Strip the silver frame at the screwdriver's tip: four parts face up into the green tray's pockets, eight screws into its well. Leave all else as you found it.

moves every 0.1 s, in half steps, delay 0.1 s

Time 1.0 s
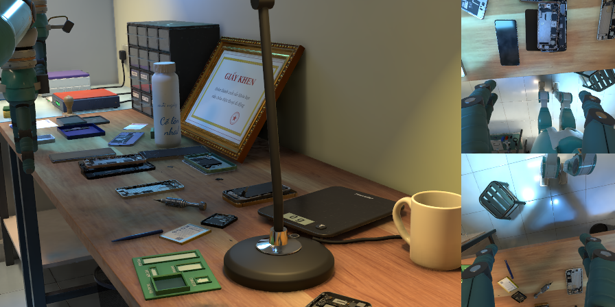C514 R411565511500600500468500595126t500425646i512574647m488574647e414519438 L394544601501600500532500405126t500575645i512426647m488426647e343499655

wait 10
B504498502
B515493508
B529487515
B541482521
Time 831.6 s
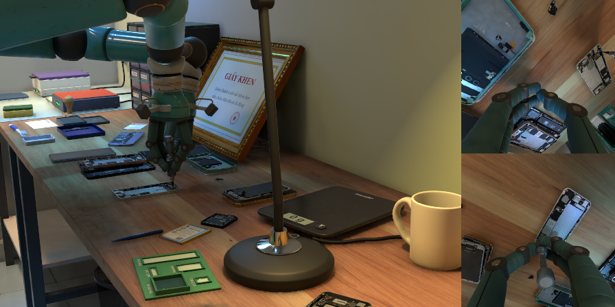C514 R467583555500600500416500555003t500490645i512509646m488512645e468496486 L466587595481595477467472410000t500506645i512496646m488497646e405526629

R500498502
Rt500514493
R500502502t500515493
R500504502
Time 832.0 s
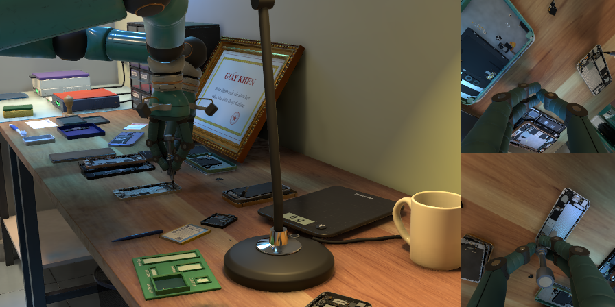C514 R467583556500600500416500555004t500490645i512509646m488513646e468496486 L466587595481595477466472410000t500506645i512496646m488497646e405526629

R500504500
R500504500
R500504500
R500506500t500516492i500493497m500482492
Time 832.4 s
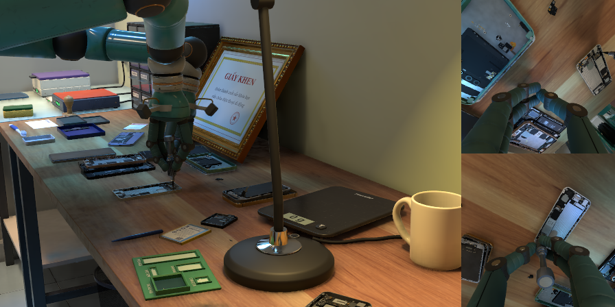C514 R467583556500600500416500555004t500490645i512509646m488513646e468497486 L466587595481595477466472410000t500506645i512496646m488497646e405526629

Rt500518491i500492496m500481491
Rt500520490i500490496m500479490
Rt500521489i500489495m500478489
hold
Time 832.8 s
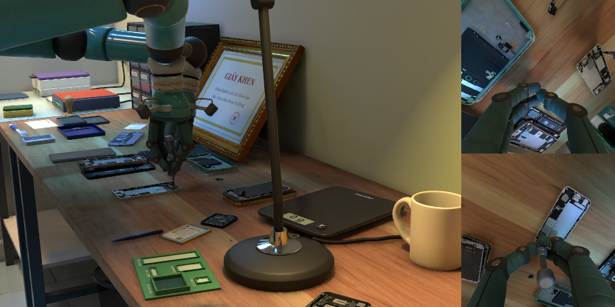C514 R467583556500600500416500555003t500490645i512509646m488513646e468497486 L466587595481595477467472410000t500506645i512496646m488497646e405526628

hold
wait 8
R500502498
R500498498
hold
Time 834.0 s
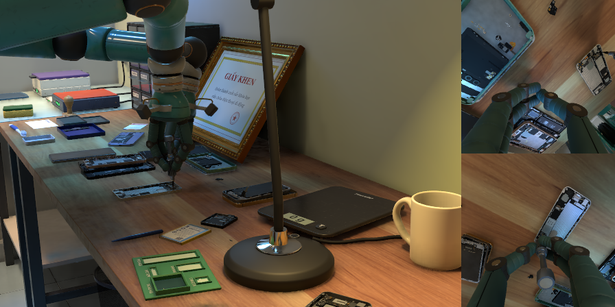C514 R467583556500600500416500555003t500490645i512509646m488512645e468497486 L466587595481595477466472410000t500506645i512496646m488497646e405526628

Rt500516492i500494498m500482492
R500502500t500514493i500495498m500483492
hold
R500504500
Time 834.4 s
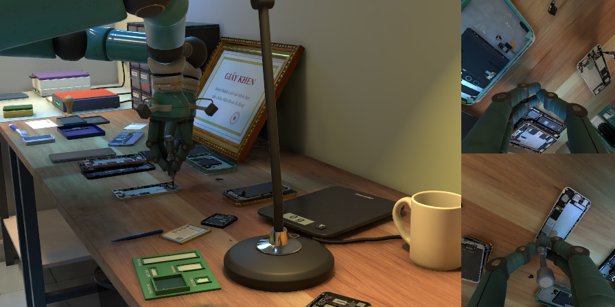C514 R467583556500600500416500555004t500490645i512509646m488513646e468497486 L466587595481595477466472410000t500506645i512496646m488497646e405526629

Rt500515493
R500504500t500516492i500494497
Rt500518491i500492497m500481491
Rt500520489i500490496m500479490
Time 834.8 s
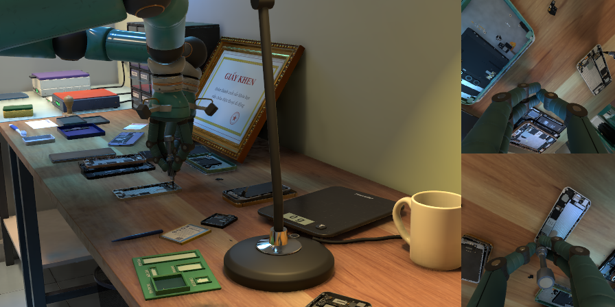C514 R467583556500600500416500555004t500490645i512509646m488513646e468497486 L466587595481595477466472410000t500506645i512496646m488497646e405526629

Rt500521489i500489496
hold
Rm500478489
hold
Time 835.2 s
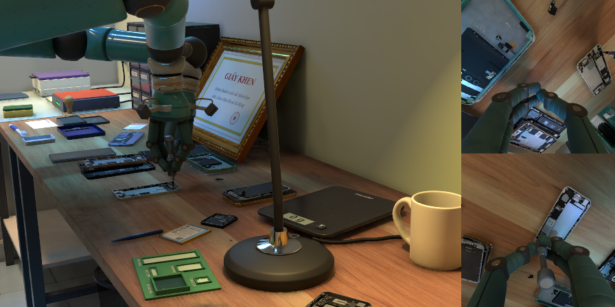C514 R467583556500600500416500555003t500490645i512509646m488513646e468497486 L466587595481595477467472410000t500506645i512496646m488497646e405526629

hold
hold
hold
hold
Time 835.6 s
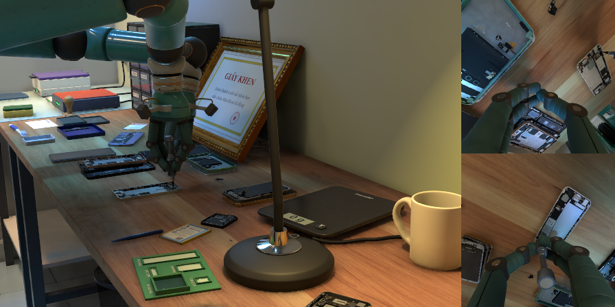C514 R467583556500600500416500555003t500490645i512509646m488512645e468497486 L466587595481595477466472410000t500506645i512496646m488497646e405526628

hold
hold
hold
R500502500
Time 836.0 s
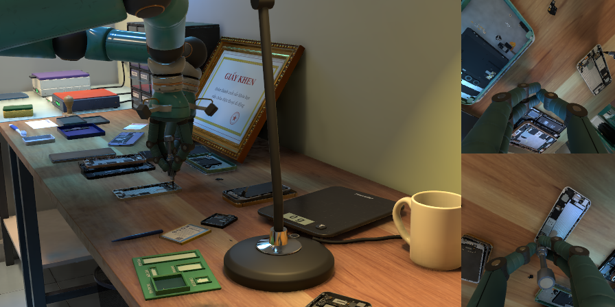C514 R467583556500600500416500555003t500490645i512509646m488512645e468497486 L466587595481595477466472410000t500506645i512496646m488497646e405526628

R500498500
hold
Rt500518490i500492496m500480490
R500502498t500514493i500495498m500483492
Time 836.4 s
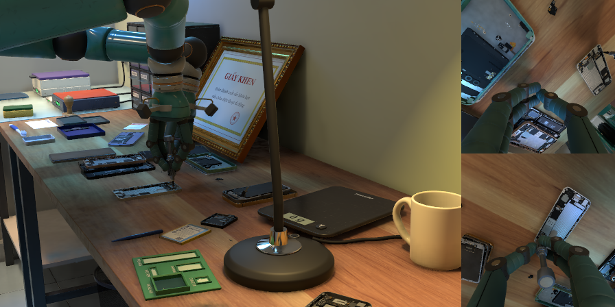C514 R467583556500600500416500555003t500490645i512509646m488513645e468497486 L466587595481595477466472410000t500506645i512496646m488497646e405526628

hold
R500504500
hold
R500504500t500516492i500494497
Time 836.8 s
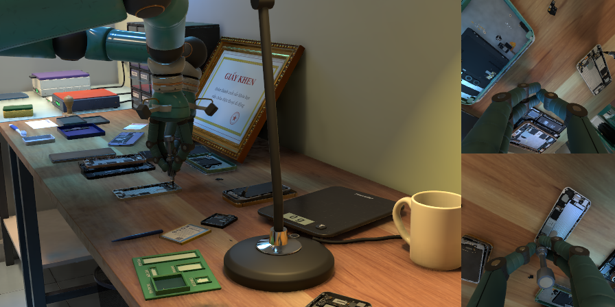C514 R467583556500600500416500555004t500490645i512509646m488512645e468497486 L466587595481595477466472410000t500506645i512496646m488497646e405526629

Rt500518491i500492497m500481491
Rt500520490i500490496m500479490
Rt500521489
hold
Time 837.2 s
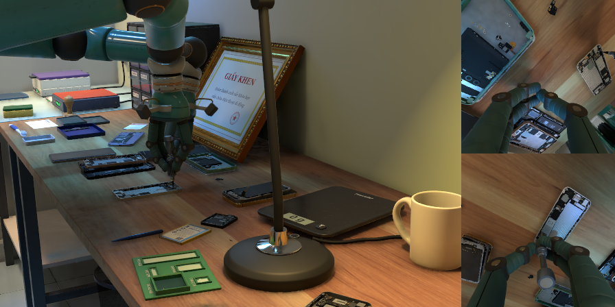C514 R467583556500600500416500555003t500490645i512509646m488512645e468497486 L466587595481595477467472410000t500506645i512496646m488497646e405526629

hold
hold
hold
hold
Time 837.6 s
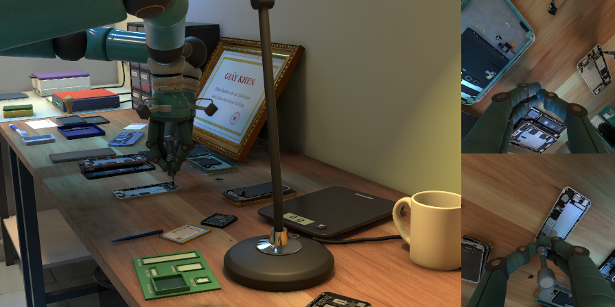C514 R467583556500600500416500555003t500490645i512509646m488512645e468497486 L466587595481595477467472410000t500506645i512496646m488497646e405526628

hold
hold
hold
hold
